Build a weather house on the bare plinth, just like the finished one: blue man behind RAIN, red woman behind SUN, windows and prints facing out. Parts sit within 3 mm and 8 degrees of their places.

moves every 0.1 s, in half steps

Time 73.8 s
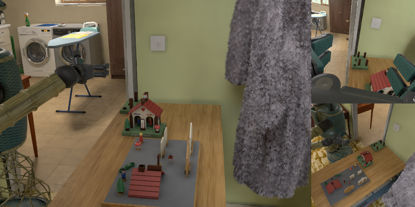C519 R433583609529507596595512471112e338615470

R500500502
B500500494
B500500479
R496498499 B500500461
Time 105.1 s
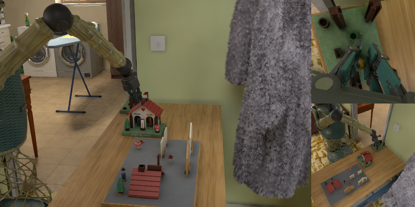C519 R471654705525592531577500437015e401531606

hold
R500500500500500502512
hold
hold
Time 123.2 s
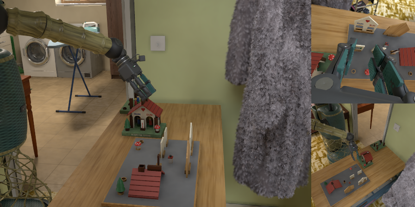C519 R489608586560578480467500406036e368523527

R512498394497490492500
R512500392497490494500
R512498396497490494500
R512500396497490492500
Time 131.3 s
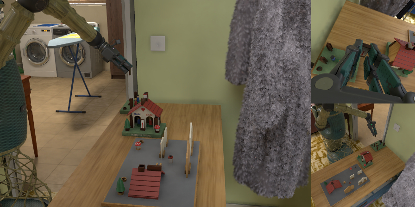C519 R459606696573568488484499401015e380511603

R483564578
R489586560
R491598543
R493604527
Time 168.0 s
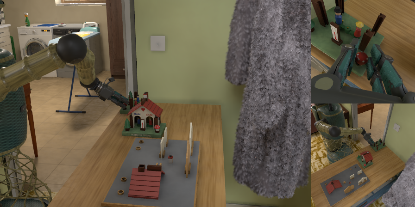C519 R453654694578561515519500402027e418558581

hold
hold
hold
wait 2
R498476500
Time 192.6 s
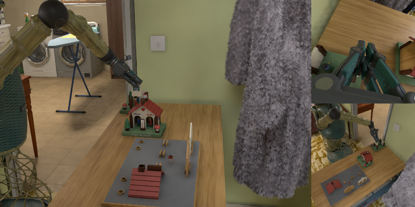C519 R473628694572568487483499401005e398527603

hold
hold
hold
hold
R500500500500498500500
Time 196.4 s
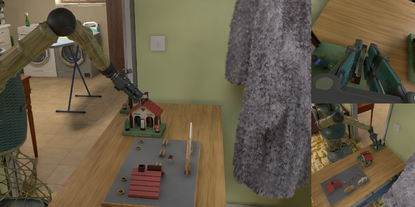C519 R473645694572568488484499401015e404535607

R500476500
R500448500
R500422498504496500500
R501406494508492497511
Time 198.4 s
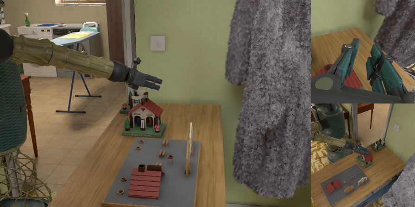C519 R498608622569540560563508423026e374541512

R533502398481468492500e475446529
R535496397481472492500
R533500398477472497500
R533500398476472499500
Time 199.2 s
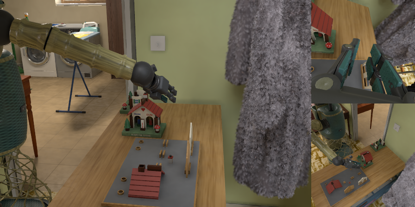C519 R512608576542560568590486458026e376531526

R535502401477480511500
R537504401477482513500
R537506399478484515500
R535510401480486516500
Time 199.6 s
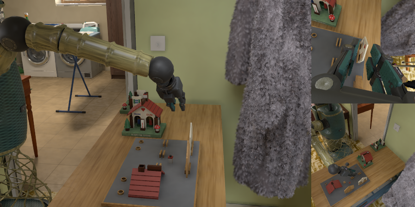C519 R520609553526574562596489474026e388538533

R533526406482488518500
R532542414484490516500
R525560439485492514500
R516566466489494511500
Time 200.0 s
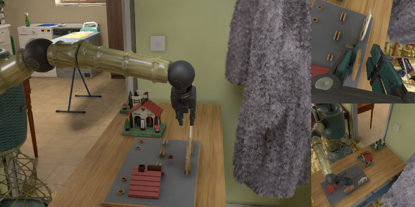C519 R526616534511583554599498483026e404558537

R507558487495496507500
R502544498498500502500
R500522502
R500506504
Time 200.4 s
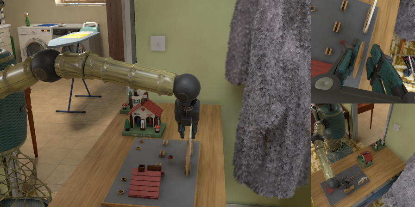C519 R527626532508585552599501484026e408565537

hold
R500498502
R500502500
R500518500
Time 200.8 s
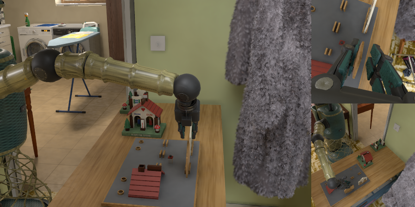C519 R527626532508585552599500484026e408565537

R500536502
R500546500
R500548500
R500540502
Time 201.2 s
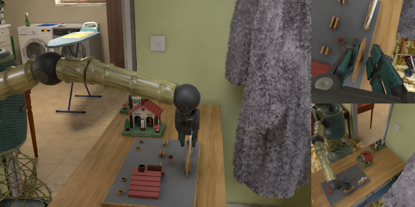C519 R527635532508585552599501484026e409567537

R500528502
R498514502
hold
hold
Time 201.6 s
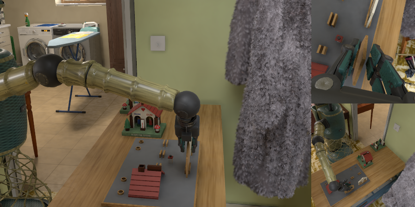C519 R527640532508585552599500484026e409569536

R500498502500500500474
hold
hold
hold
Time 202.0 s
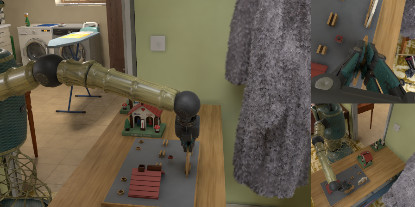C519 R527640532508585552599500484005e409569536

R500496500
R500484500
R498470502
R498458502
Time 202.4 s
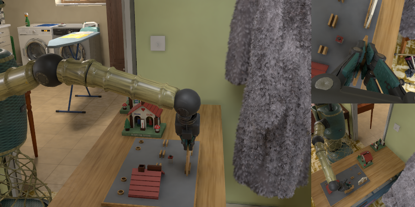C519 R527637532508585553599501484005e409568536

R498454502
R500472500
hold
hold
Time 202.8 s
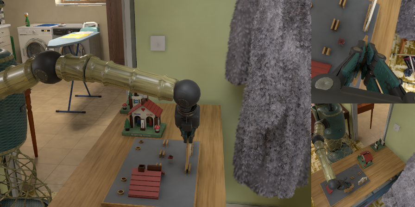C519 R527631532508585552599500484005e408566537

hold
R498496502
hold
R498498502
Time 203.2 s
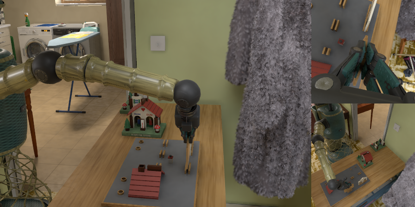C519 R527631532508585552599500484005e408566537

R498496504
hold
hold
hold
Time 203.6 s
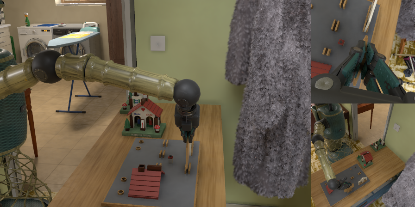C519 R527630532508585552599500484005e408565537

R498474500
R498448502
R497418506
R497404512
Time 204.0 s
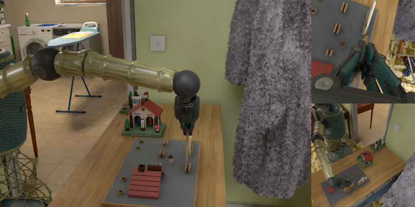C519 R527621533508585552599500484005e407562538

R496394519
R493394529
R487398546
R483408560
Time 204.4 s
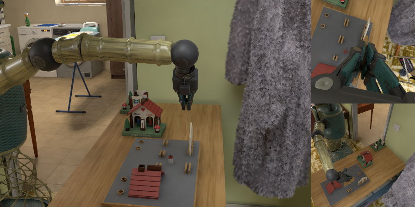C519 R525598539508585552599500484005e405554543

R479432581e464426522
R477458597e458422523
R474480606
R474492608
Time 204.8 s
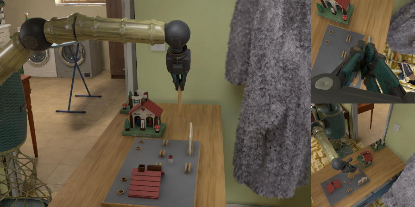C519 R520588558508585552599500484005e397537548

R474496608
R472498608
R472498610
R472498610
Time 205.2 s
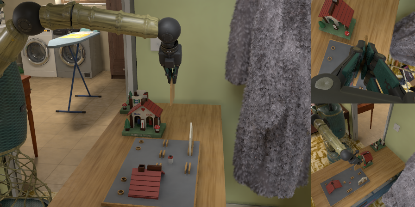C519 R514588582508585552599500484005e390526557

R472498610
R472498608
R474498608
R474498608
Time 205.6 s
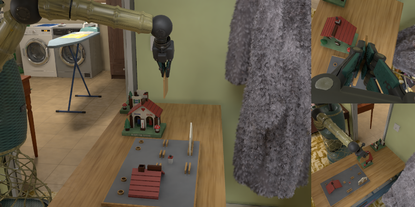C519 R509588606508585552599500484005e385518567

R472498608e483476544
R472498608e483478546
R472498608e486480550
R472498610e486482552
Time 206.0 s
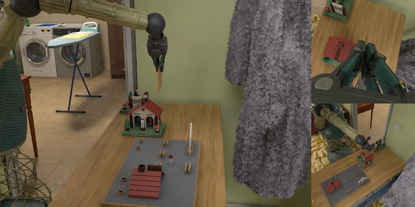C519 R503588629508585552599500484005e382513578

R472500610
R472498608
R474498608
R472498608
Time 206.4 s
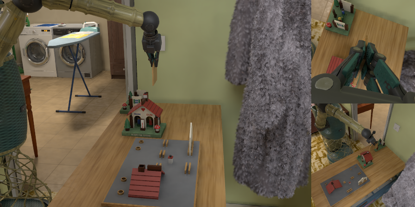C519 R497588653508585552599500484005e379510591

R472500608
R472498608
R472498608
R472498608
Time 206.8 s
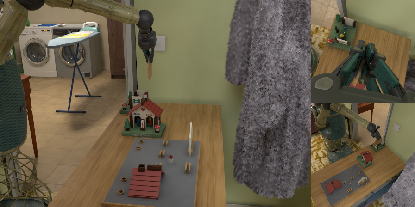C519 R491588676508585552599501484005e377508605

R472504608
R474514606
R477536597
R479560583
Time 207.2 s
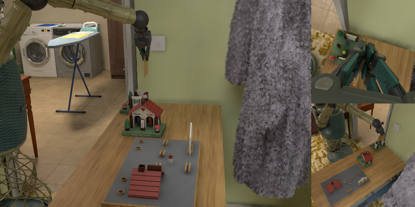C519 R485592699508585552599500484005e376510619

R485582560
R490594539e526526517
R495590523e529526507
R497580510e527522505
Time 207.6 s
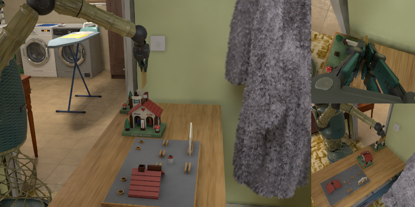C519 R482611709508585552599501484005e381516624

R498560502e520518502
R498544500e514514500
R500522500e508506499
Re502500500
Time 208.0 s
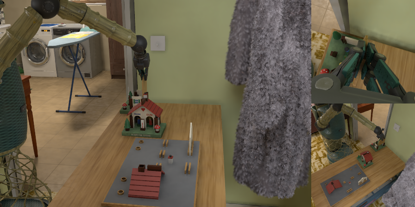C519 R482621710508585552599500484005e384519624

hold
hold
hold
R500500498
R502500498
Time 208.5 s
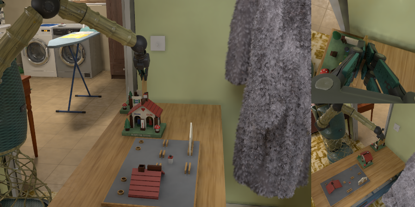C519 R482621710508585552599500484005e384519624

R502502498
hold
hold
hold
hold
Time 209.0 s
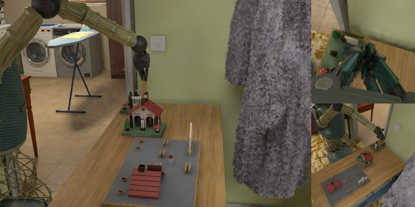C519 R483621709508585552599500484005e385519624

R500502498500502500500
R500504498
R498506498
R498508500
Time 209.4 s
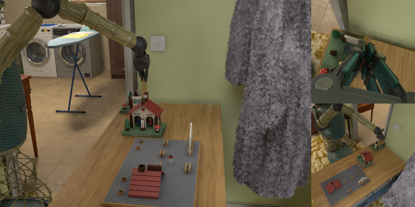C519 R482622709509585552599500483005e385519624

R500506500
R500504500
R500504500
R500506500
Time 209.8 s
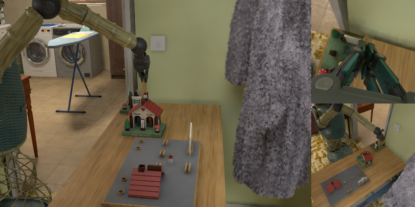C519 R482624709509585552599500483005e385519624

R500508500
R500506500
hold
hold
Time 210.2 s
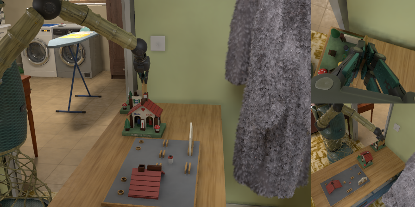C519 R483625709508585552599501483005e386520624

R498512500
R498528500
R500538500
R500540500
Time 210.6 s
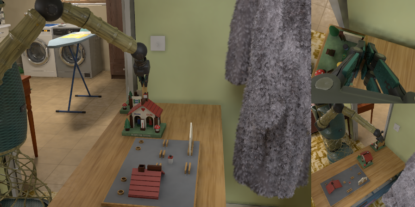C519 R482631709508585552599501483005e388522624

R500536500
R500530500
R500522500
R500516500
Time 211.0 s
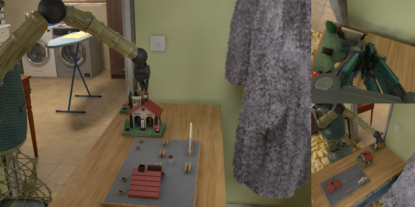C519 R482637709508585552599501483005e390524624

R500508500
hold
hold
R498498500500500500510
R498500500500500500509
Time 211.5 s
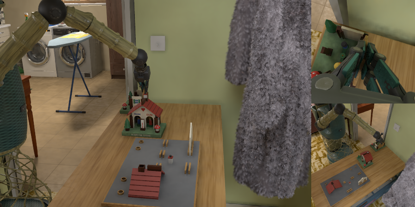C519 R482638709508585552599501483007e391525624

hold
hold
hold
R500498500
hold
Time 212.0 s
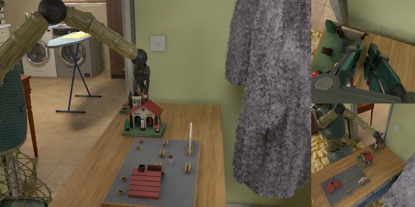C519 R482638709508585552599501483015e391525624

hold
hold
R500476500
R500450498
R499424494
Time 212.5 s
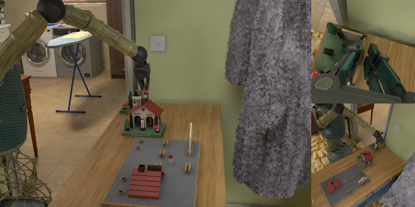C519 R482633709509585552599500483015e389523624

R503416488500500500511
R516424460502500500500
R526444429504500500500
R535468405506500499500
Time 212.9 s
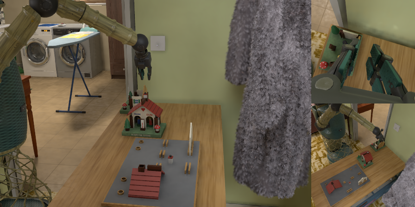C519 R485617700509584553599500483026e384517618

R537484399506500499500
R537496399504500500500
R537500401504498500500e523512419
R539500399506500499500
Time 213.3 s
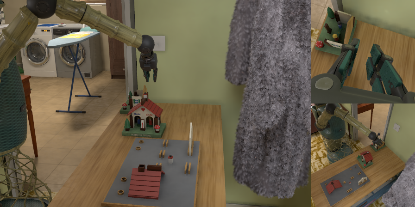C519 R493615679509582557599500483026e388517600

R539500397506500499500
R537500399506500499500
R537498403506500499500
R537500401506500499500
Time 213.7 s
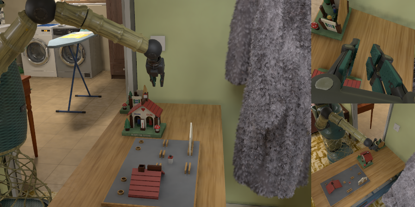C519 R502615656510579561599501483026e392521584

R537500397506500499500
R537500399506500499500
R537498401506500497500
R537502401506500497500
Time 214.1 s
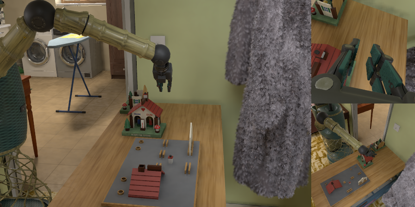C519 R510615634510576564599500484026e395527570

R537500399506500499500
R537500399506500499500
R537498401506500499500
R537500399506500499500
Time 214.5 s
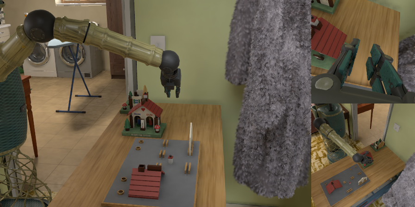C519 R518614612511573568599501484026e398535558

R537500399506502497500
R537502401506500497500
R537502401506500499500
R537508403504500500500
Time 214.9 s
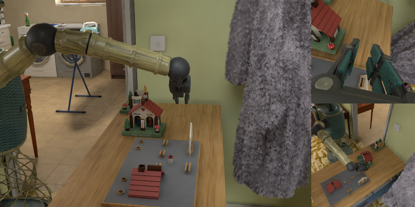C519 R527615590511569571599501484026e403546549

R534516408504500500500
R528528424504502500500
R520538445
R511540473502500498500
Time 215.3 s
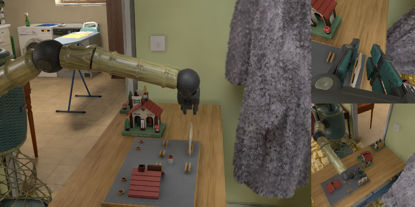C519 R533621573512567573599501483026e408559544

R505536491
R500520500
hold
R498498500
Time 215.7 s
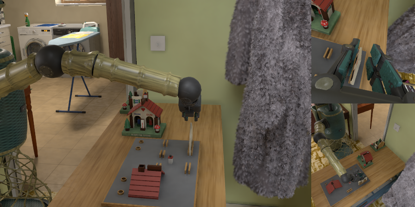C519 R533625572512567574599500484026e409562543

hold
R500504502
R500518502
R500536502
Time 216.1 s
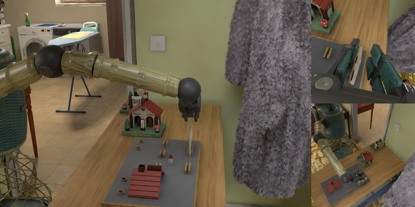C519 R533627572512567573599500484026e409563543

R500548502
R500548500
R500540500
R500528502
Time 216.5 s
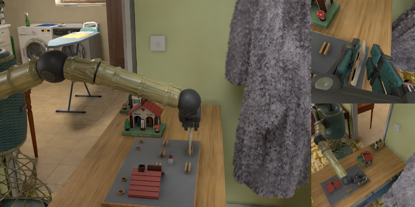C519 R533637572512567573599500484026e411567542

R500514502
hold
hold
R498498502500500500474
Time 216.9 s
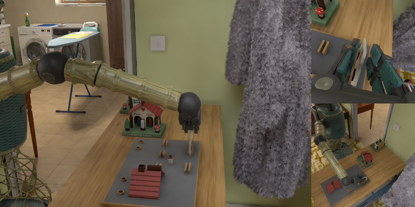C519 R534639572512567573599500484026e411568542

hold
hold
hold
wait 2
R500490500
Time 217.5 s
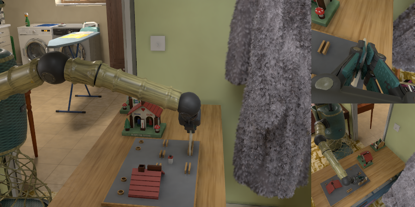C519 R533639572512567573599500484005e411567542

R500478500
R498464502
R498456502
R500464500
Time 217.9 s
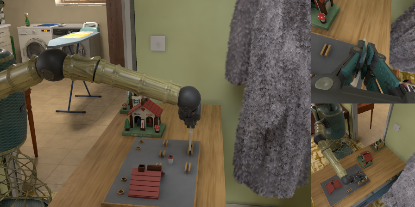C519 R533632572512567573599500483005e410564542

R500482500
hold
hold
hold
hold
